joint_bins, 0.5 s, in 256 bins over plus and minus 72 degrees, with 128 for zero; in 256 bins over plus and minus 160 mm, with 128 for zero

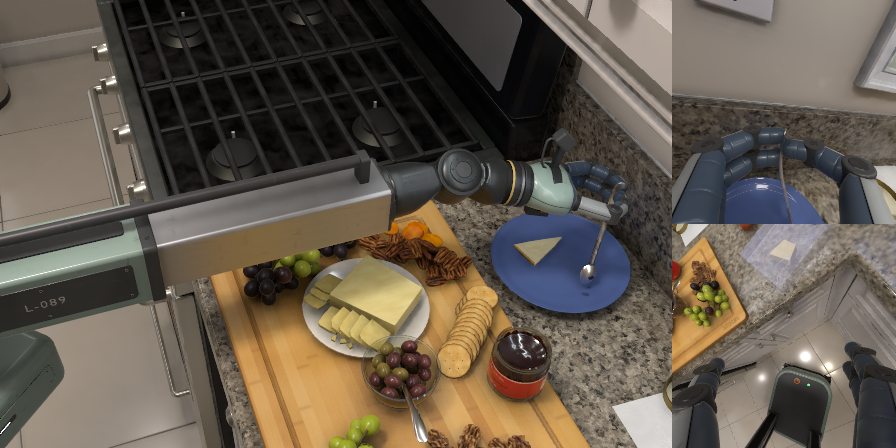R joints -12 117 28 16 -96 92, 510 -7 1100, 28 34 -90, 28 -92 -26, 126, tips 0 -75 146, 12 74 147, -12 74 147. L joints 46 89 266 56 -19 41, 736 780 1055, 85 48 -20, 52 -84 16, 0, tips 0 5 128, 12 -7 130, -12 -9 129. Torso joints 608. Camera 717 -99 1788, -30 64 -71, 90 43 1

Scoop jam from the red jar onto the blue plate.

128 128 128 128 128 128 255 128 128 128 128 128 128 128 128 128 129 127 126 82 132 204 0 128 128 128 128 128 128 128 128 128 128
